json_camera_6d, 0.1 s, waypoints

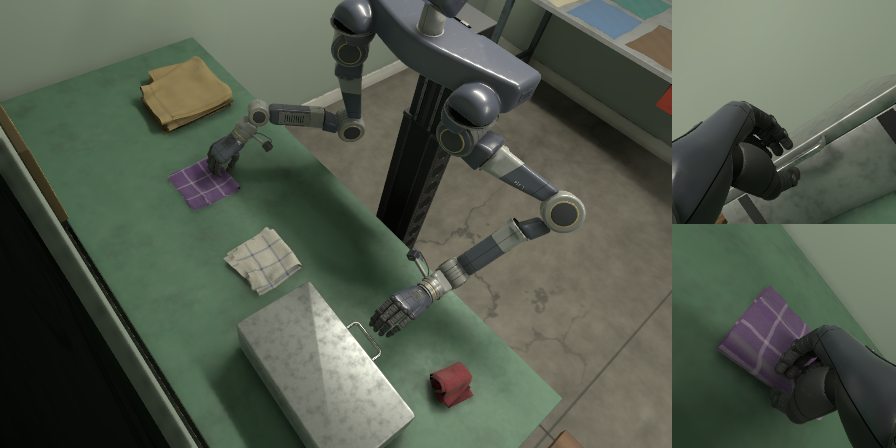R -370 -175 1603, -26 53 80, -75 42 -52, 18, tips 15 33 123, 21 64 125, 4 66 125, -13 63 122, -27 64 110. L 103 246 1198, -67 71 20, 43 17 89, 22, tips 15 -28 124, 21 -65 125, 4 -65 125, -13 -66 122, -27 -68 109. Base. Camera 2041, 10 -59 -80
{"right": {"position": [-0.370, -0.175, 1.603], "rotation": [0.614, 0.735, -0.289, -0.745, 0.418, -0.520], "gripper": 0.018, "thumb": [0.015, 0.033, 0.123], "index": [0.021, 0.064, 0.125], "middle": [0.004, 0.066, 0.125], "ring": [-0.013, 0.063, 0.122], "little": [-0.027, 0.064, 0.110]}, "left": {"position": [0.103, 0.246, 1.198], "rotation": [-0.597, -0.683, 0.421, 0.434, 0.165, 0.885], "gripper": 0.022, "thumb": [0.015, -0.028, 0.124], "index": [0.021, -0.065, 0.125], "middle": [0.004, -0.065, 0.125], "ring": [-0.013, -0.066, 0.122], "little": [-0.027, -0.068, 0.109]}, "base": [0.000, 0.000, 0.000]}

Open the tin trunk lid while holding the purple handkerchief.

{"right": {"position": [-0.370, -0.175, 1.604], "rotation": [0.614, 0.735, -0.289, -0.745, 0.418, -0.520], "gripper": 0.021, "thumb": [0.015, 0.029, 0.124], "index": [0.021, 0.065, 0.125], "middle": [0.004, 0.065, 0.124], "ring": [-0.013, 0.064, 0.122], "little": [-0.027, 0.066, 0.110]}, "left": {"position": [0.103, 0.246, 1.199], "rotation": [-0.597, -0.683, 0.421, 0.435, 0.165, 0.885], "gripper": 0.021, "thumb": [0.015, -0.029, 0.124], "index": [0.021, -0.065, 0.125], "middle": [0.004, -0.065, 0.125], "ring": [-0.013, -0.065, 0.122], "little": [-0.027, -0.069, 0.109]}, "base": [0.000, -0.001, 0.000]}
